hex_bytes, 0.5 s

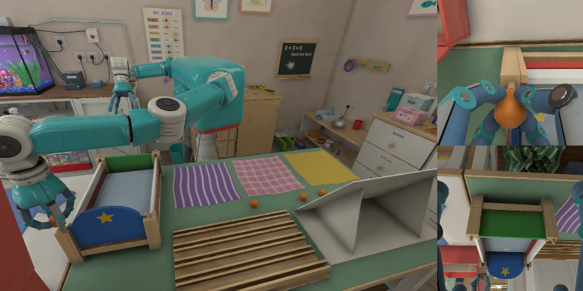R -410 321 852, 17 83 -53, 85 -40 -35, 126, tips 0 -73 123, 72 0 123, 0 72 123, -72 0 123. L -369 388 315, -1 100 0, -84 -1 54, 17, tips 0 14 122, 14 0 122, 0 -16 121, -16 0 122. Base. Camera 546, 1 50 87, 100 -3 0

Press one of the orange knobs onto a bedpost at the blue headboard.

8008008008008008000008008008008008008008008008008008008007FE80C82280D7FE804FBC800800800800800800800800800800800800800800800
